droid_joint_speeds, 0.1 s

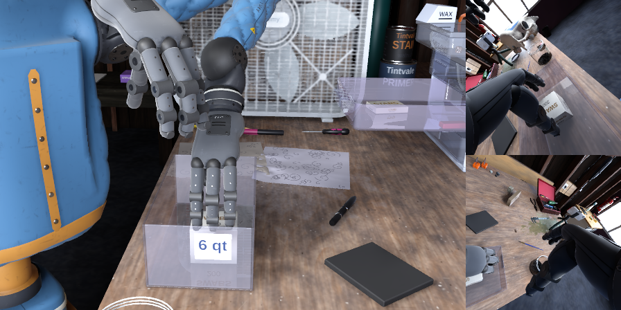R joints 120 4 -87 91 -102 92 -93, 490 68 273, 0 0 -100, 100 0 0, 96, tips 17 -13 122, 29 106 124, 6 107 125, -18 107 121. L joints -41 128 34 132 71 -27 42, 427 186 90, 0 0 -100, -71 70 0, 91, tips 17 7 124, 28 -100 125, 6 -100 125, -17 -101 121. Torso joints 357. Camera 964 -249 437, -69 62 -36, 67 75 1

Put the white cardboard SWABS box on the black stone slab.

[0.00, 0.00, 0.00, 0.00, 0.00, 0.00, 0.00, 0.00, 0.000, 0.000, 0.000, 0.000, 0.000, 0.000, 0.000, 0.000, 0.000, 0.000, 0.000, 0.000, -0.49, -0.07, 0.20, 0.02, -0.82, -0.19, 0.70, 0.13, 0.001, -0.048, 0.002, -0.001, 0.030, 0.001, 0.000, 0.013, 0.000, 0.011, 0.027, 0.000, 0.000]
